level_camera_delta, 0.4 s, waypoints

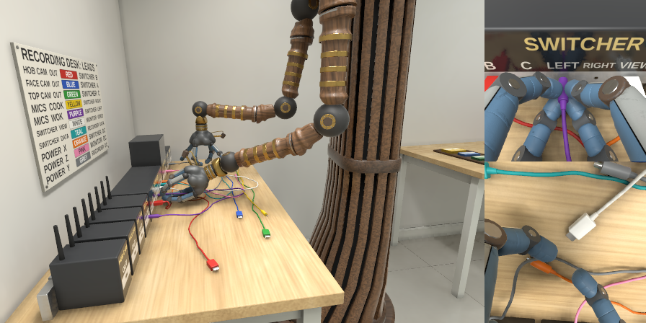R -209 382 1441, 0 100 0, -49 0 -87, 30, tips 0 -25 163, 146 0 157, 0 25 163, -146 0 158. L -311 395 1054, -91 40 -13, -38 -65 66, 5, tips 0 13 178, 16 -1 176, 0 -12 178, -9 0 177. Base. Camera 436, -1 25 97, 100 3 0

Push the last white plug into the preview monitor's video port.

R501500500500500500501t500500500i500500500m500501500 L490499497500500500495t500482489i479502487m501527482r525501482 B500500500
